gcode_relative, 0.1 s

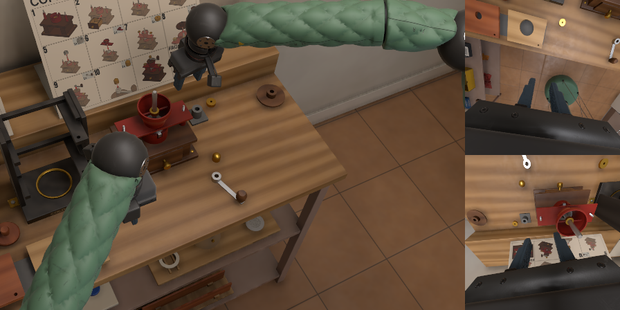R 829 269 1039, 21 6 -98, -29 96 0, 44. L 508 507 1062, 0 1 -100, 12 -99 -1, 30. Camera -17 624 2065, 49 -30 -82, -36 -93 12

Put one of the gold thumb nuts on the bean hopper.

T1 G91 G1 X8.1 Y-12.6 Z-15.4 A0.6 B-2.3 C0.6 S44.3
T2 G91 G1 X0.3 Y0.2 Z-0.3
